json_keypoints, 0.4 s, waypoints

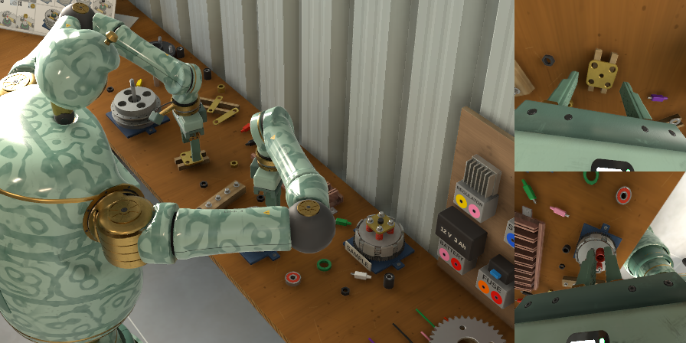R 443 -157 142, -2 0 -100, -81 -59 1, 15. L 454 223 51, 1 0 -100, 22 97 0, 70. Base. Camera -287 -1234 1363, 41 64 -65, 82 -57 -4
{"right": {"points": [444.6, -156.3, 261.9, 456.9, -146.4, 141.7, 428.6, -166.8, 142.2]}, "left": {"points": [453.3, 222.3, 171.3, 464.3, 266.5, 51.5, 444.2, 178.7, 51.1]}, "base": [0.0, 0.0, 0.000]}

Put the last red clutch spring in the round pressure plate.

{"right": {"points": [448.6, -121.5, 245.2, 458.0, -110.6, 125.2, 437.5, -131.1, 125.2]}, "left": {"points": [452.9, 221.9, 171.8, 464.2, 266.1, 52.1, 444.0, 178.4, 51.6]}}
